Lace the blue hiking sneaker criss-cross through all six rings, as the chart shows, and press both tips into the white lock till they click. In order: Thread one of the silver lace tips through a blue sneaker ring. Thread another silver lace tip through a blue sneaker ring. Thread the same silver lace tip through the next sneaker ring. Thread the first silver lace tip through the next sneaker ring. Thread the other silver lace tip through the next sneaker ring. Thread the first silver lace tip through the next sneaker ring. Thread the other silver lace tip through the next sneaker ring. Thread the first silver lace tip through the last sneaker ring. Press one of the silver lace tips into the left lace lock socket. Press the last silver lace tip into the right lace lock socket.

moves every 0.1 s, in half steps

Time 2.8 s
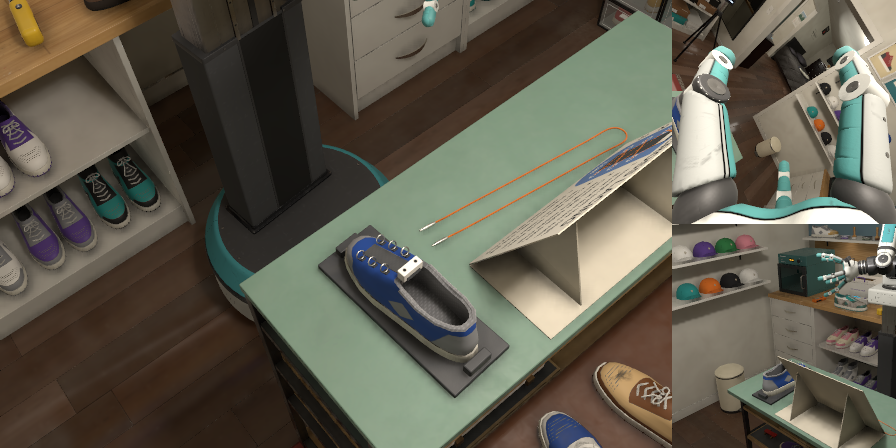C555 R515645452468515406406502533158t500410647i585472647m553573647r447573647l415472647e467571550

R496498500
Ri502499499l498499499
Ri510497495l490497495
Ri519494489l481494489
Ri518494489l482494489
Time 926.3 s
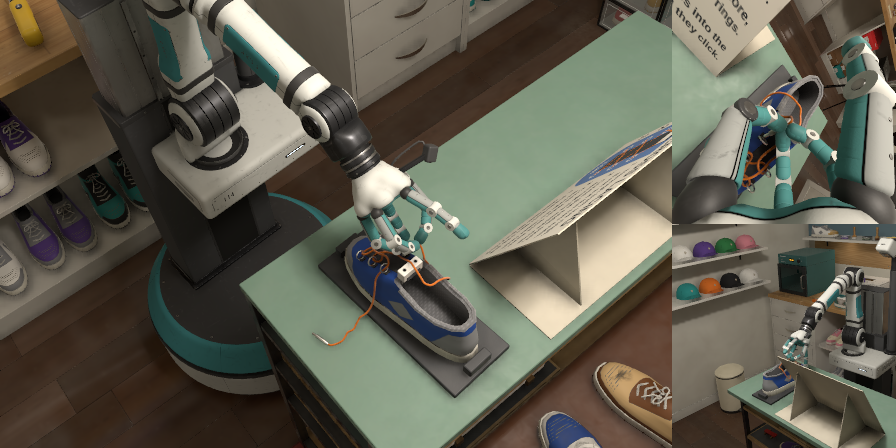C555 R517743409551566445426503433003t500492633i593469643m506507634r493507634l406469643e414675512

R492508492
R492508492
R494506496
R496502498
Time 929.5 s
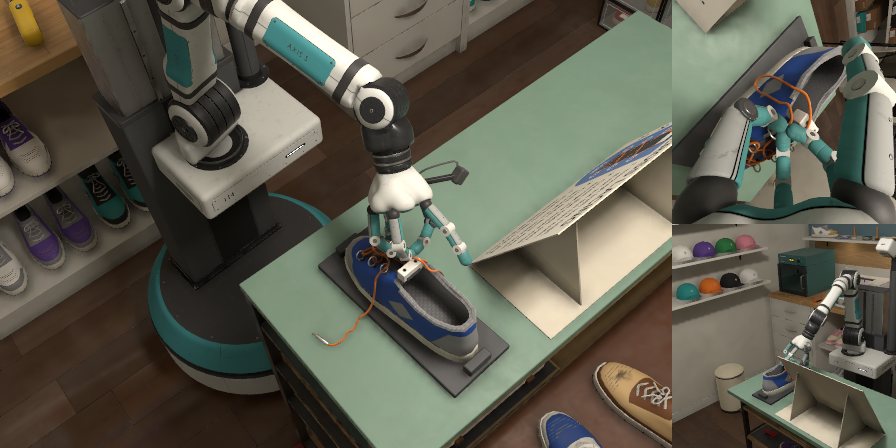C555 R514750409515581443421475444003t500492633i593469643m506507634r493507634l406469643e425676504

R498500498500502500500t500500498i509497495m499500497r502500497l492498495
R496500496502506500500t500496499i515495490m501503498r499503498l488496491
R494502494502508500500t500494499i517495487m502504499r498504499l483495487
R494502494500508498500t500494500i510497492m502504500l489496491
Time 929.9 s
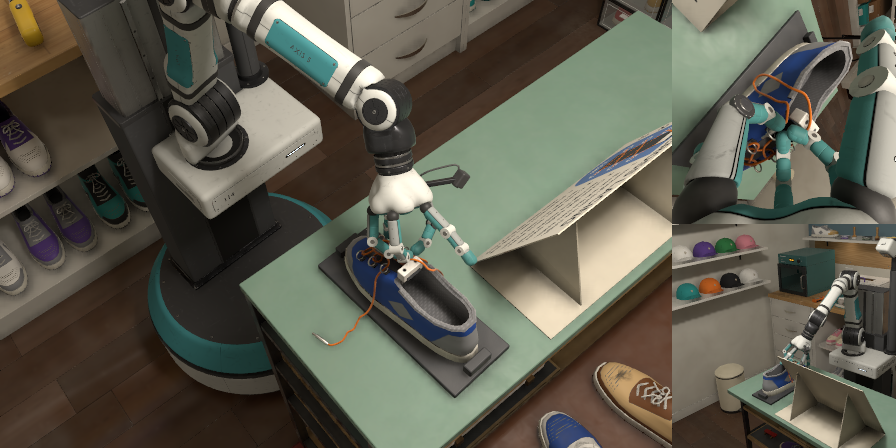C555 R514750408512581443418475448009t500487632i609465633m507509631r492510632l392465633e426676503

R496500496500506498500t500497500i506498494m502504501l494498495
Rl497499498
R496498498500502500500m502503502r500501500
Ri501500499
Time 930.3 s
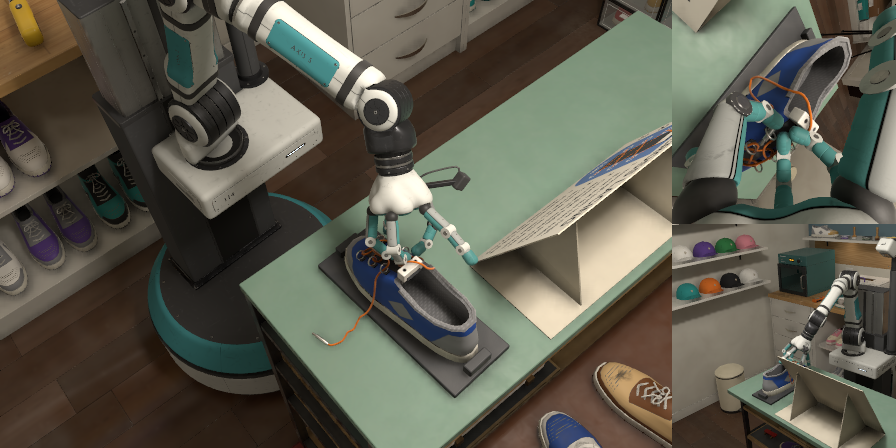C555 R513750408511581442417476450013t500485632i612463629m508512632r491511633l387463629e426676503

hold
Rm502501502
hold
hold
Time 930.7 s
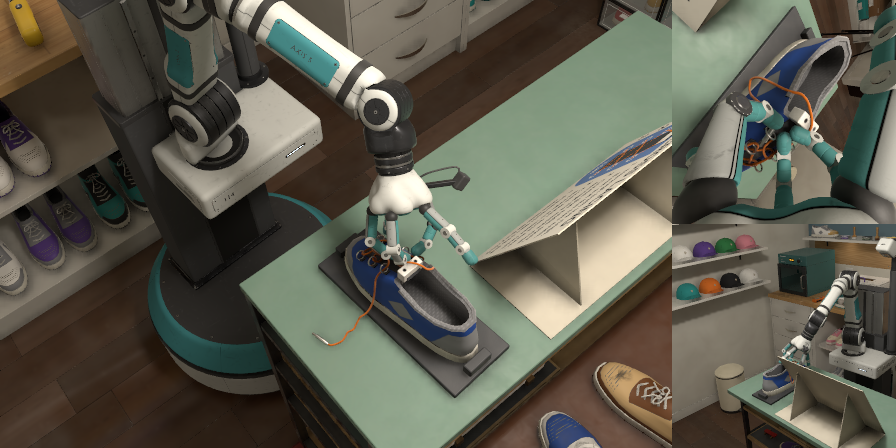C555 R513750408511581442417476450014t500485632i613463629m508513633r491512633l387463629e426676503

Rm502500501
Rm502499501
hold
hold
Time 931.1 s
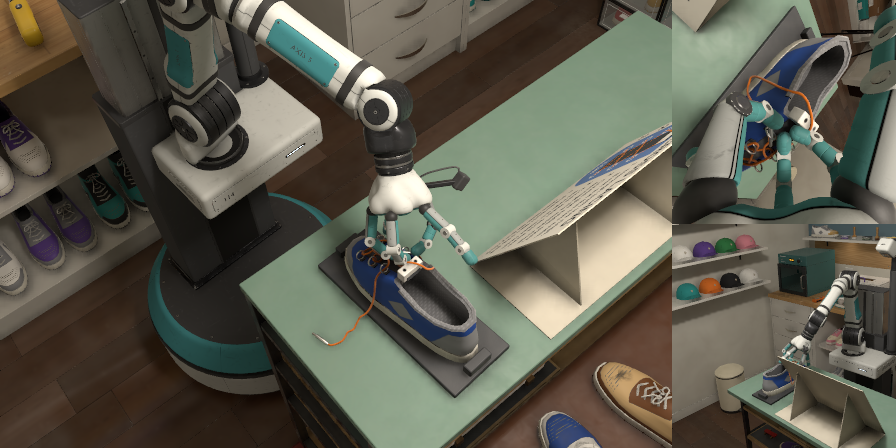C555 R513750408511581442417476450014t500485632i613463629m509512633r491512633l387463629e426676503

hold
hold
Rm501499500
hold
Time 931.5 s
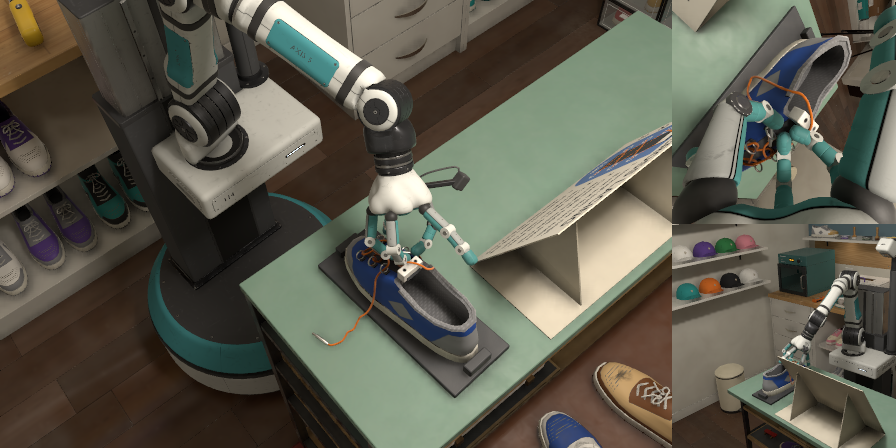C555 R513750408511581442417476450013t500485632i613463629m509512633r491512633l387463629e426676503

hold
hold
hold
Rm502499500
R496500500
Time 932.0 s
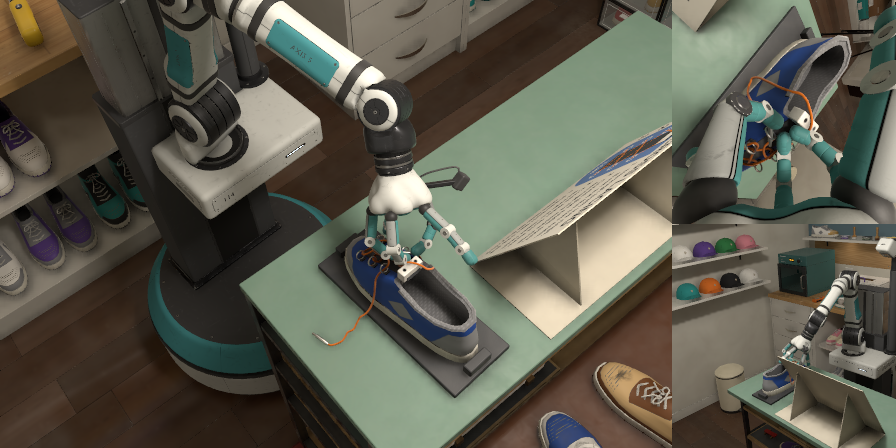C555 R513750408511581442417476450013t500485632i613463629m508512633r491512633l387463629e426676503

Rm501498500
R494500500
R494502500
hold
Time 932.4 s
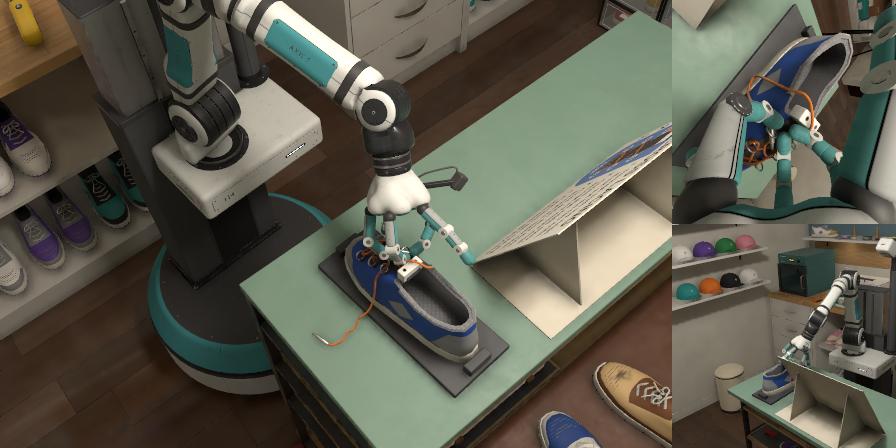C555 R513750408511581442417476450013t500485632i613463629m509510633r491512633l387463629e426676503

hold
Rt500501501m500501500
hold
R498498498
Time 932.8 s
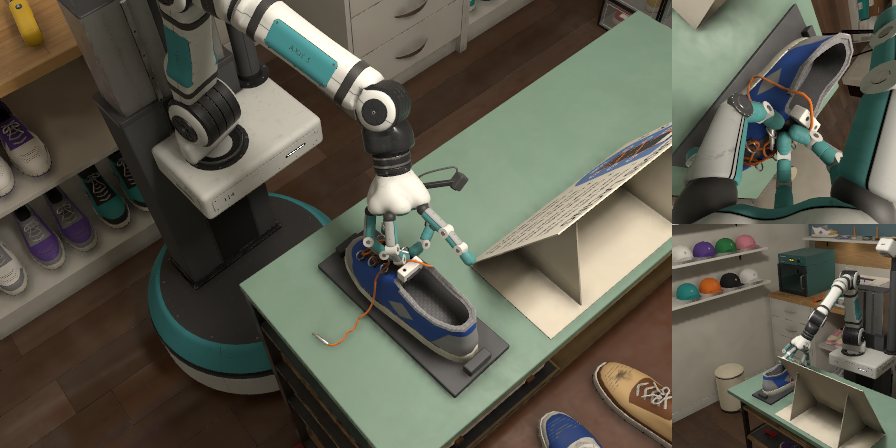C555 R513750408511581442417476450012t500486633i613463629m508511632r491512632l387463629e426676503

R498496500
Rm501501501
R498494500
Rt500499500
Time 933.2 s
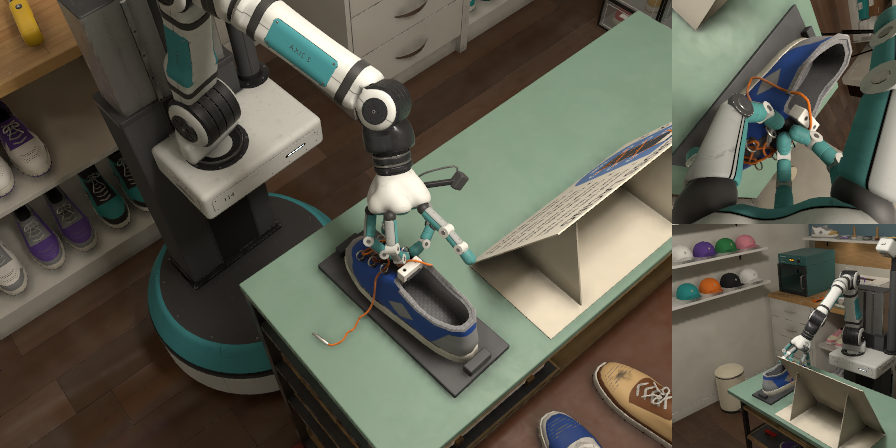C555 R513750408511581442417476450012t500486633i613463629m509511633r491512633l387463629e426676503

hold
hold
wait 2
R496496500m500501500
R496492502
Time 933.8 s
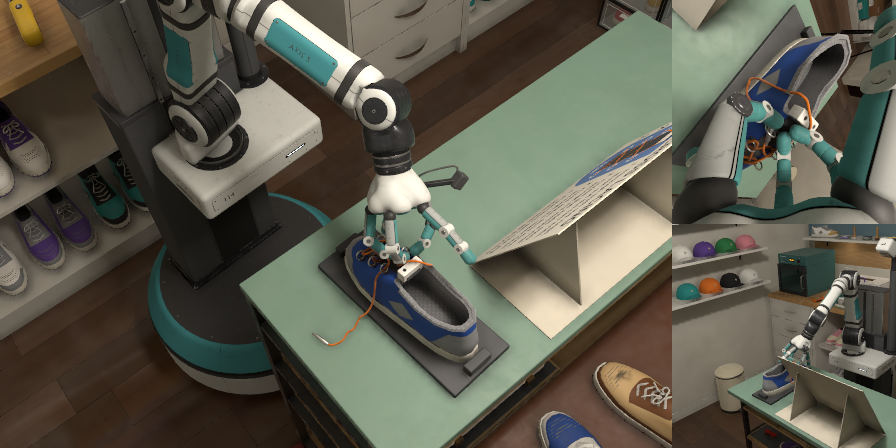C555 R513750408511581442417476450013t500485633i613463629m509512633r491512633l387463629e426676503

R494490504
R492488506m500499500
R488490509502492502500m500499500
R485492511502484504500
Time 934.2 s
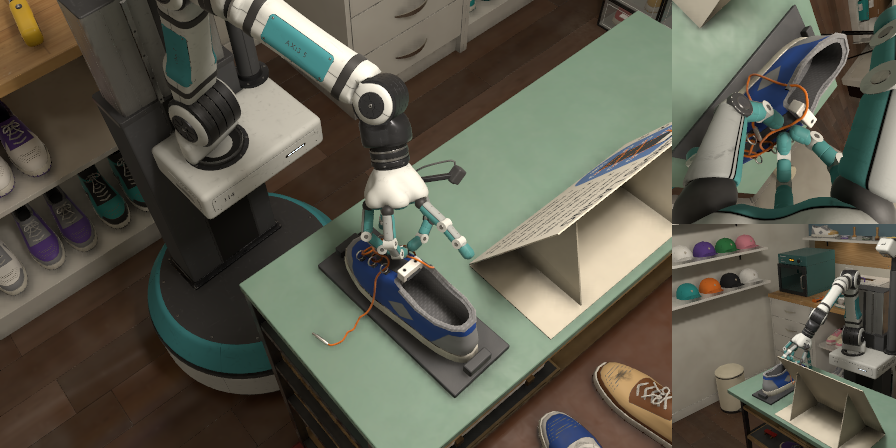C555 R512748410512581443418475448013t500485633i613463629m509512633r491512633l387463629e424676505

R480496509504474506500
R480502509506466508500
R482504507507460512500
R482506507507456514500
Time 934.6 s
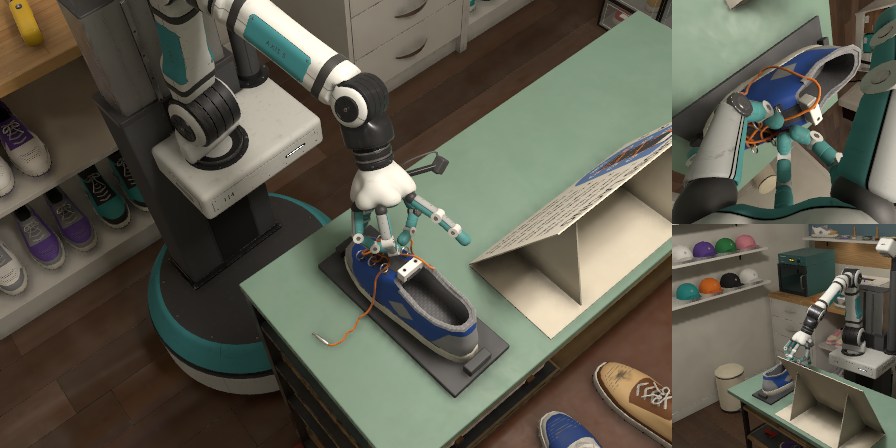C555 R508748412520584450436473429013t500485633i613464629m509511633r491512633l387463629e419675507

R484506505507456514500
R486506505507460514500
R490504503507470510500
R492502502504480506500
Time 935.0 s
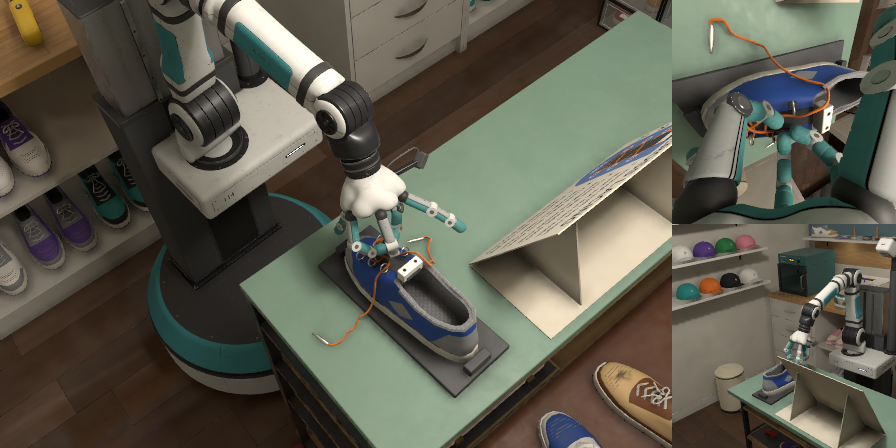C555 R506750413524588460460472413013t500485633i613464629m509511633r491512633l387463629e419675507

R496502500502490504500
R496500500
hold
hold
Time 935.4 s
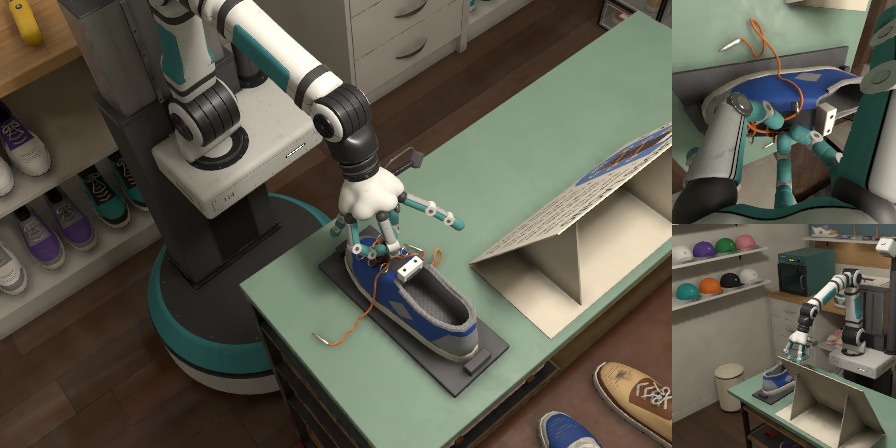C555 R506750413525590463466472410013t500485633i613464629m509511633r491512633l387463629e419675507

R498498500
hold
hold
hold
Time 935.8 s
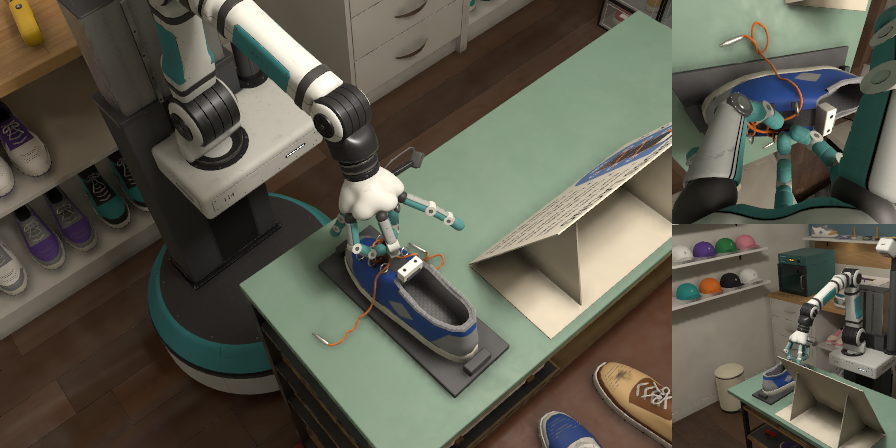C555 R506750413525590463466472410013t500485633i613464629m509511633r491512633l387463629e419675507

hold
hold
hold
hold
R496492502
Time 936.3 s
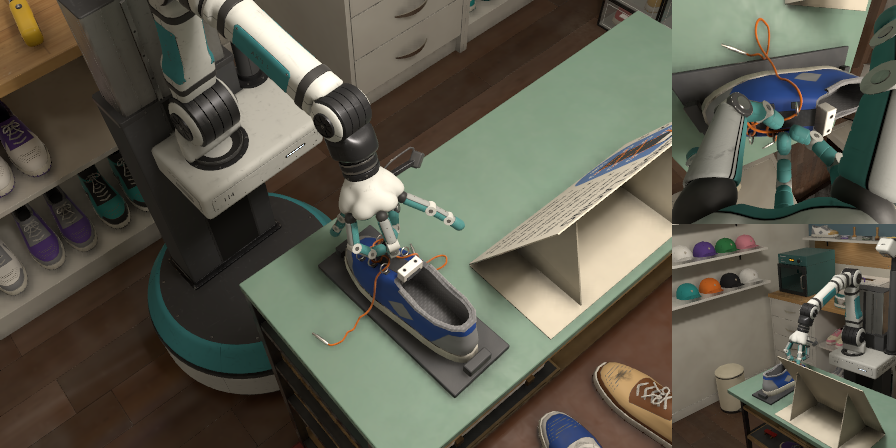C555 R506750413525590463466472410013t500485633i613464629m509511633r491512633l387463629e419675507

R494486506
R499478516504508496500
R505472526510518491500
R516472539517532485500
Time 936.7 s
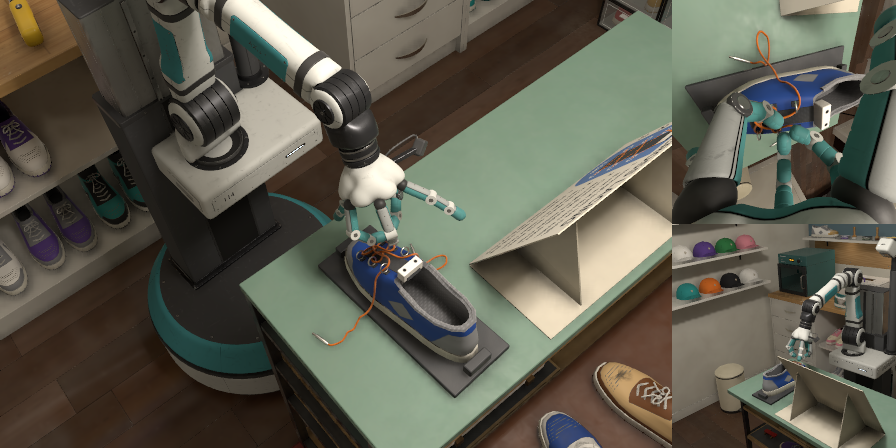C555 R507745418525590465456478413013t500485633i613464629m509511633r491512633l387463629e417675509

R525480549521544481500
R527498549521544483500
R526514545519538489500
R524528539518532493500
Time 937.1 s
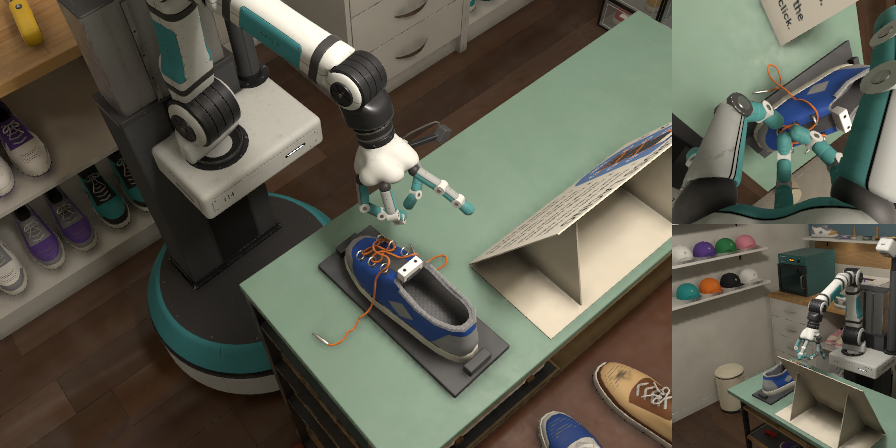C555 R512745428525592470432495427013t500485633i613464629m509511633r492512633l387463629e417675509

R522534533516528495500
R515528525512522497500
R509518518506514498500
R502508508
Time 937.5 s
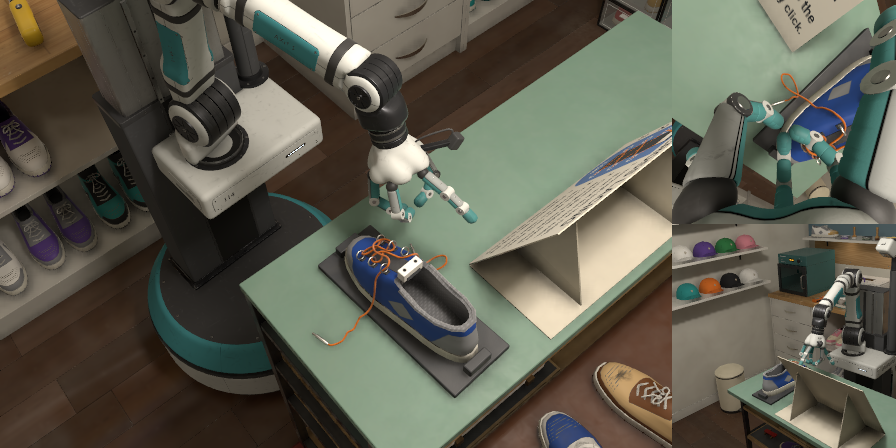C555 R516752434523594474420503440013t500485633i613464629m509511633r492512633l387463629e420675508

hold
R498498500502500500500
hold
hold
hold
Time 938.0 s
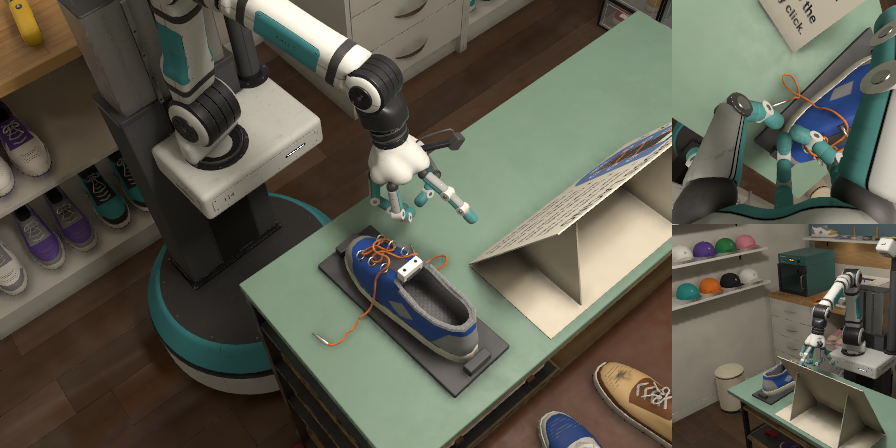C555 R517752434522594474420503440013t500485633i613464629m509511633r492512633l387463629e420676508

R496508508506508502500
R495520520512518505500
R494540536522530509500
R493556550531544514500
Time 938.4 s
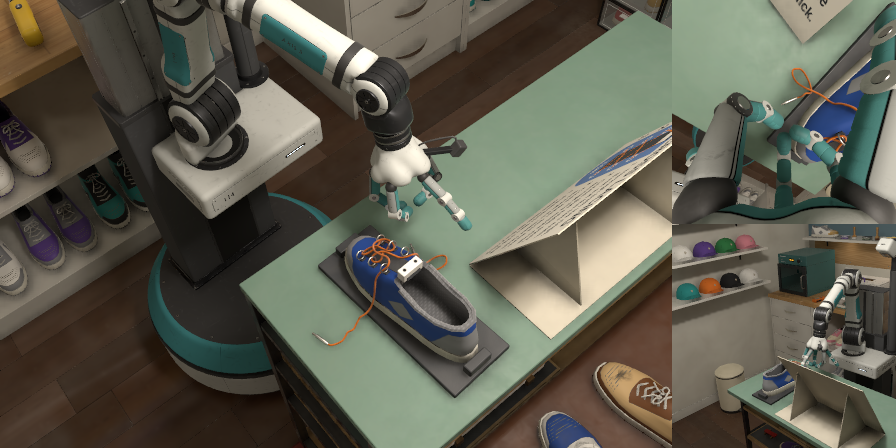C555 R516756437518596479414504449013t500485633i613464629m509511633r492512633l387463629e423676506

R495562554533550518500
R497558550531548520500
R504548538527540521500
R509538526523534521500
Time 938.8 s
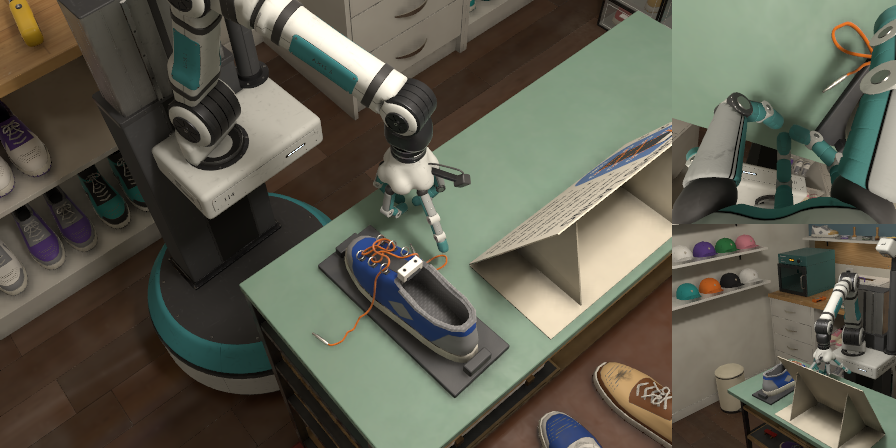C555 R515770450498600502401498487013t500485633i613464629m509511633r492512633l387463629e434678500

R509530514515522515500
R506522504508510508500
R502514500
R498508500
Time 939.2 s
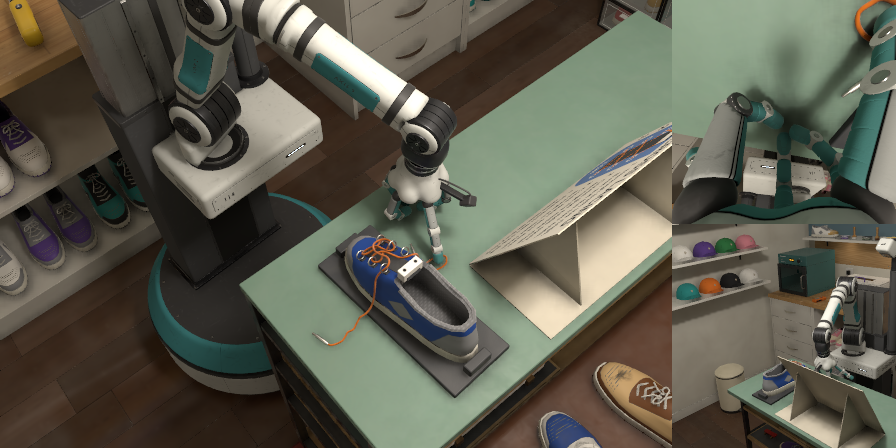C555 R517776452490599510400491497013t500485633i613464629m509511633r492512633l387463629e441681496

hold
hold
hold
R500498502
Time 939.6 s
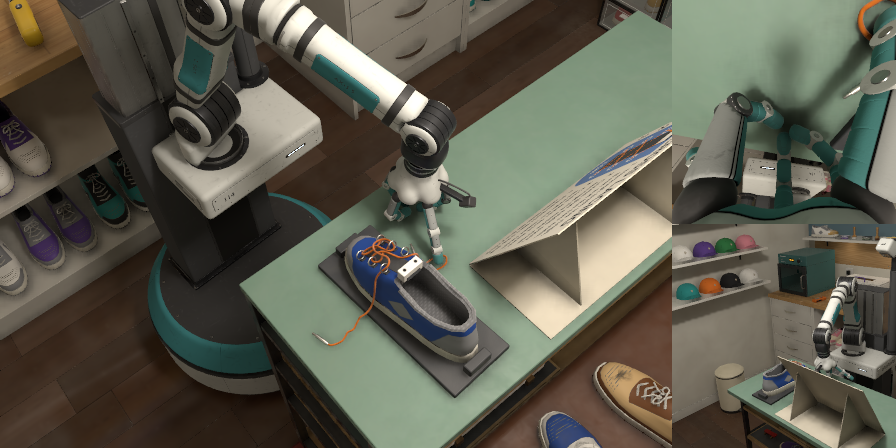C555 R517776452491599510400491497013t500485633i613464629m509511633r492512633l387463629e441681496

R502498508
R507498514
R509498520
R507498528
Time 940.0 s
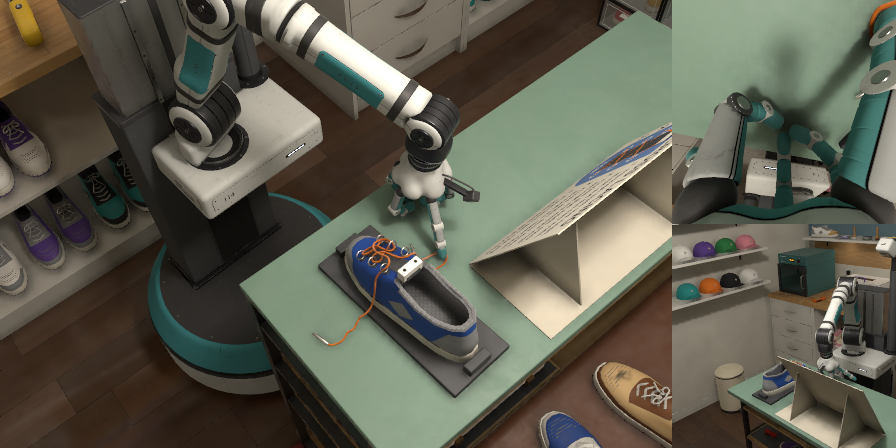C555 R519776456491599510400491497013t500485633i613464629m509511633r492512633l387463629e441681496

R502498534
R498498536
R496498538
R496498540
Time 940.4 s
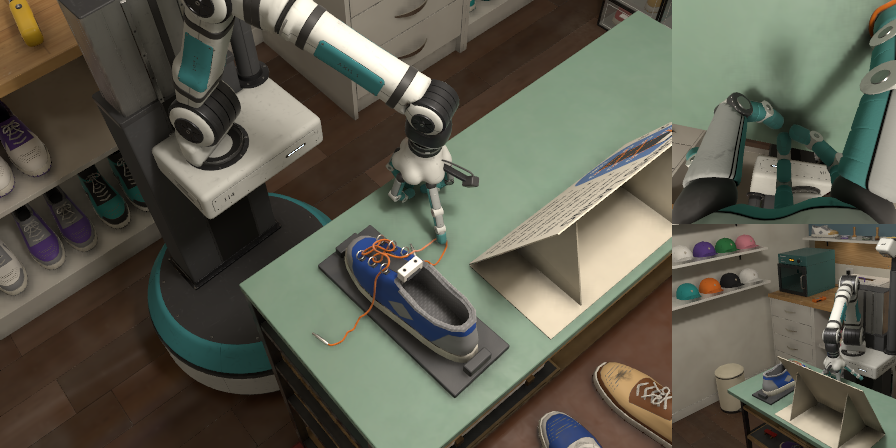C555 R519776464491599510400491497013t500485633i613464629m509511633r492512633l387463629e439680499

R494498540
R494498538
R494498538
R492498536
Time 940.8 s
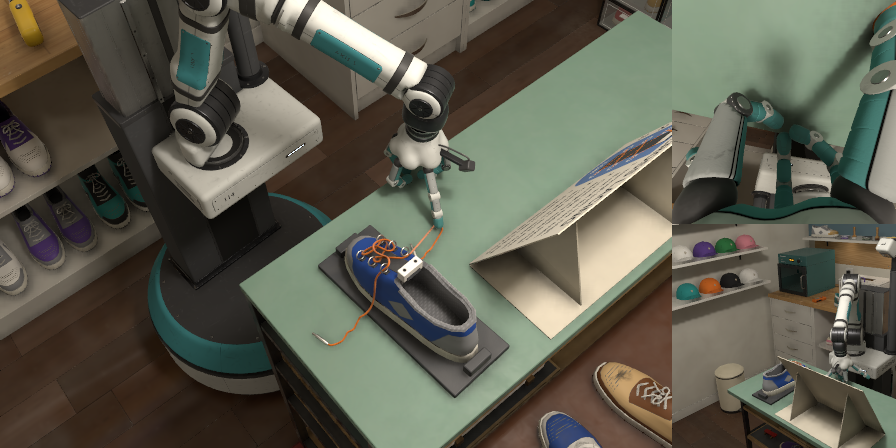C555 R519776473491599510400491497013t500485633i613464629m509511633r492512633l387463629e436679502

R490498537
R488498537
R488500539
R488498537
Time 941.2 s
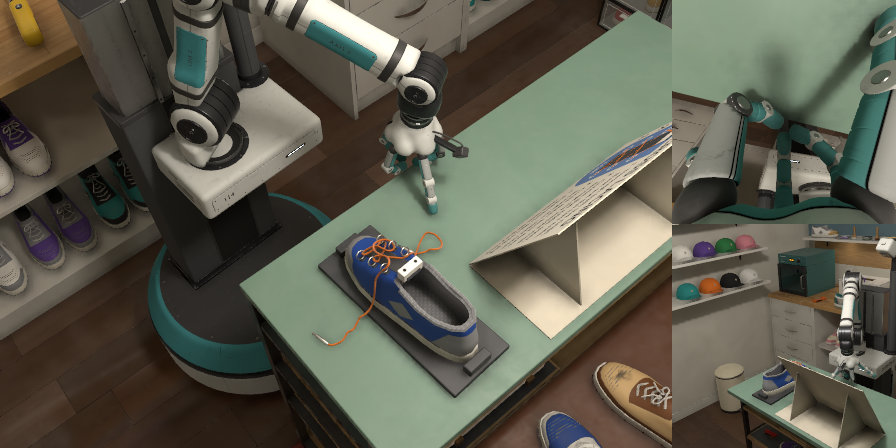C555 R517776481491599510400491497013t500485633i613464628m509511633r492512633l387463629e433677505

R488496535
R489492527
R493484518
R496474500500500498500
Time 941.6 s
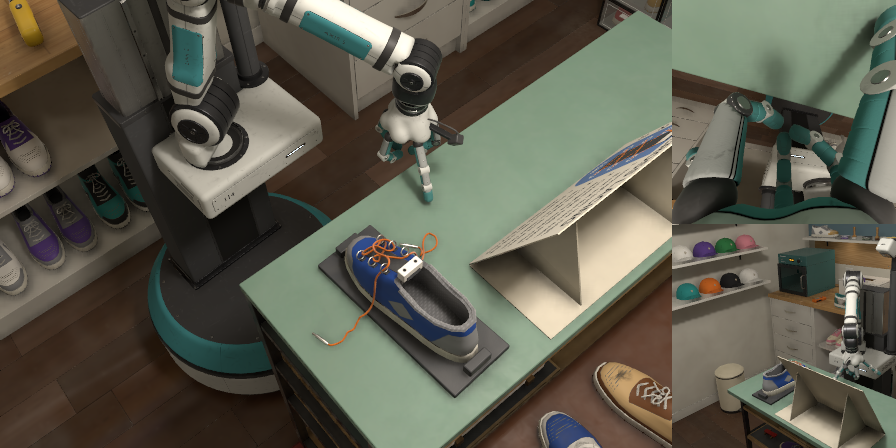C555 R515774486491599510400491497013t500485633i613464629m509511633r492512633l387463629e429677507

R499470478496500496500
R502472452492500492500
R504476430489498489500
R504480414485496487500
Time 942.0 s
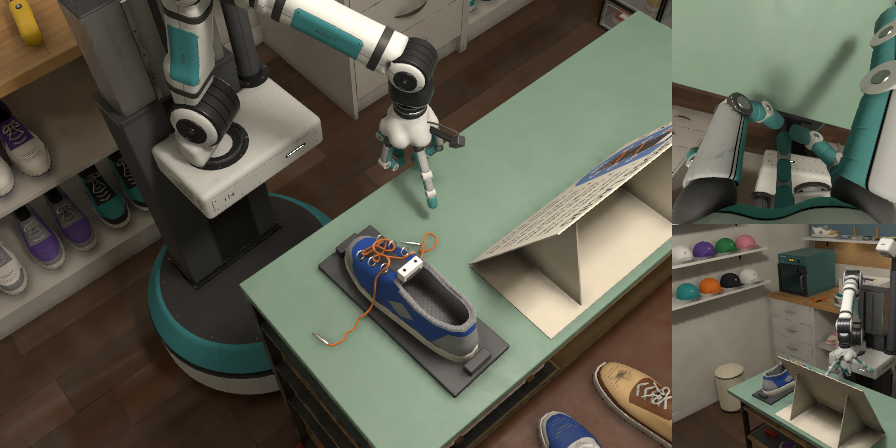C555 R516769474498600503400498496013t500485633i613464629m509511633r492512633l387463629e427676507

R503482410483498487500
R505482412483498487500
R506484420485498487500
R503488440487498491500
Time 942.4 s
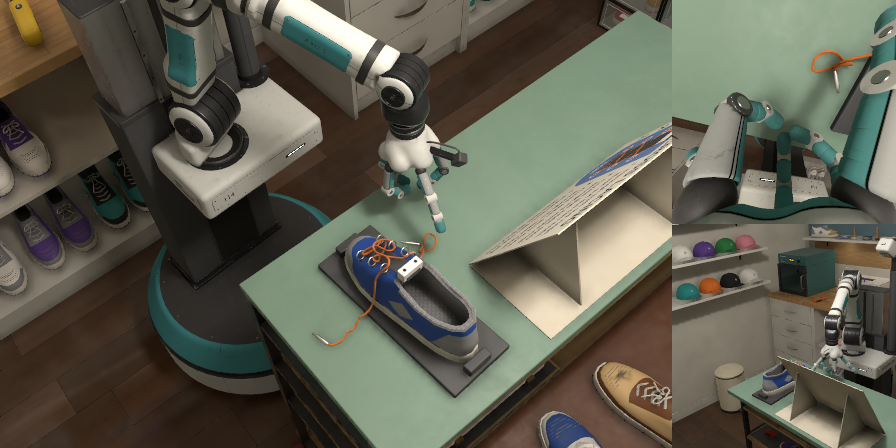C555 R518766456506600493400506495013t500485633i613464629m509511633r492512633l387463629e426676506

R500492462492498494500
R499496482
R498498496498500498500
hold
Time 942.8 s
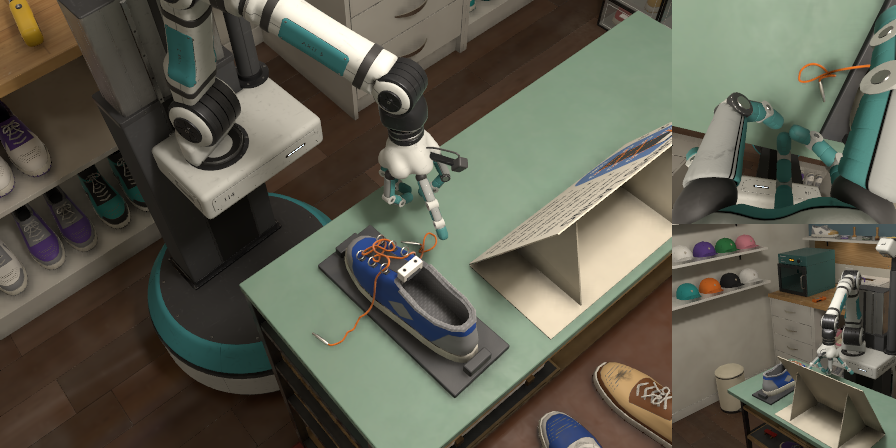C555 R518765451509599490401508494013t500485633i613464629m509511633r492512633l387463629e426676505

hold
hold
R501504490502500502500
R509512478504500504500
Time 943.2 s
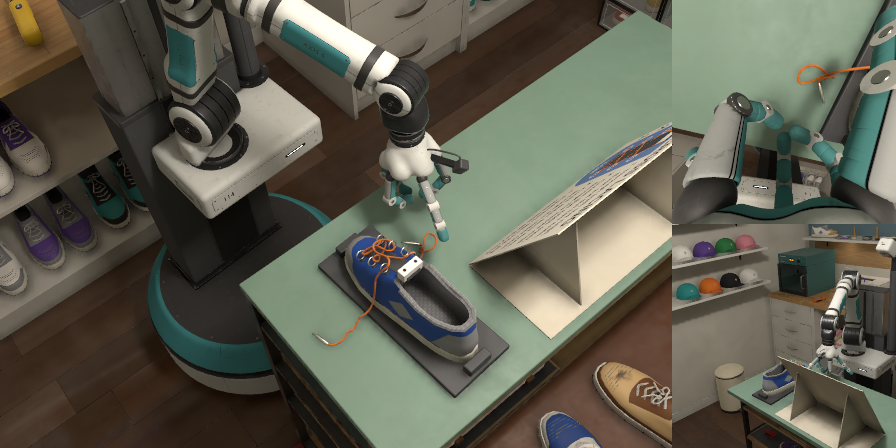C555 R519766450508599490400508494013t500485633i613464629m509511633r492512633l387463629e427676505

R518522463506502506500
R522528453508502508500
R525532449510502507500
R523534451510502507500
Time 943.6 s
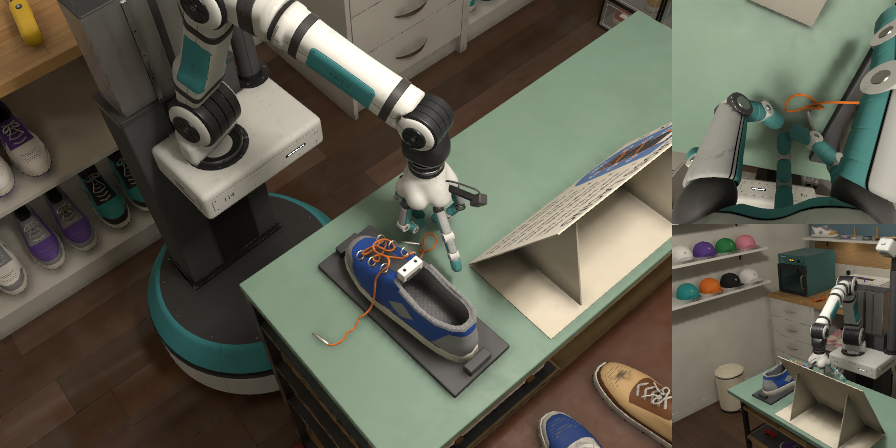C555 R524772440502600498400502496013t500485633i613464629m509511633r492512633l387463629e439680496

R516532463506500506500
R509526480502500502500
R502518492
R498514498
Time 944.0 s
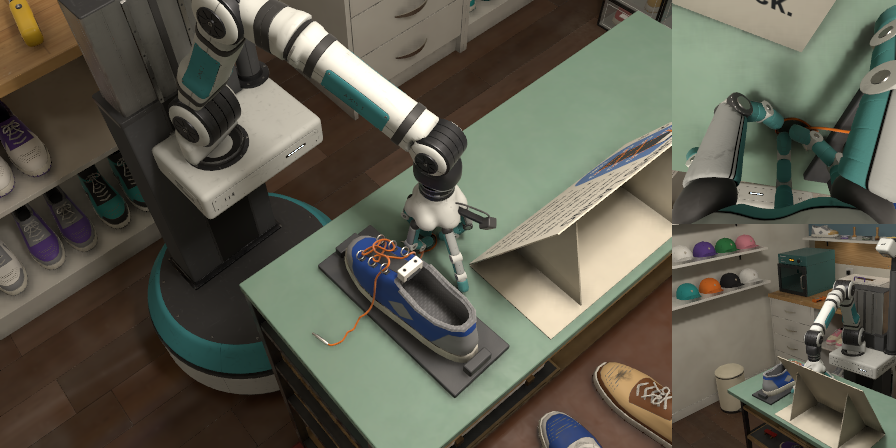C555 R526778436500600500400500496013t500485633i613464629m509511633r492512633l387463629e446684490

R498512500500500500500
R498508500
hold
Rt500502500m498499500r500499501
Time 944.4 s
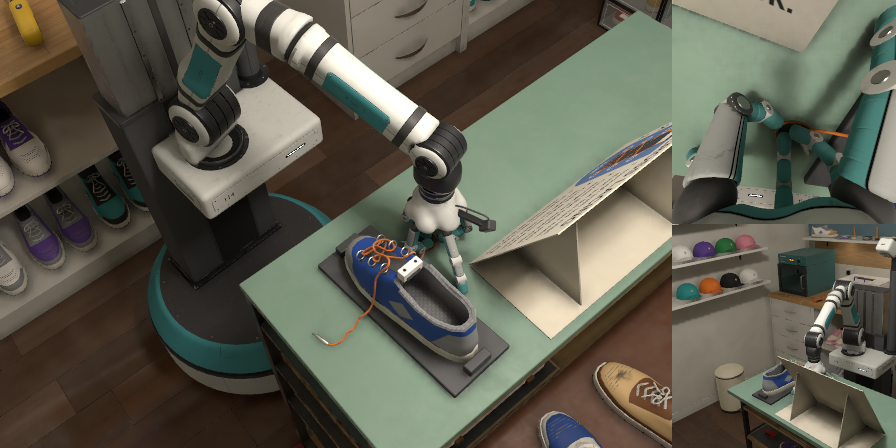C555 R526779436500600500400500496013t500485633i613464629m509511633r492511632l387463629e446684490

R498502500t500505500m497496500r502497501
Rt500505500m497496500
Rt500505500m497496500r503497501
Rt500505500m496495500r503497501
